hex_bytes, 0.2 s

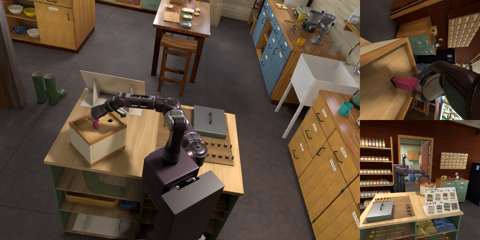R -283 1073 1153, -42 79 44, -70 3 -72, 18, tips 13 22 105, 20 52 106, 5 52 106, -9 35 47, -18 35 43. Base. Camera 1327, 11 65 75, 99 -17 0

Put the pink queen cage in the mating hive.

81E7FE8258147FD7F2F62800800800800800800800800800800800800800800800800800800
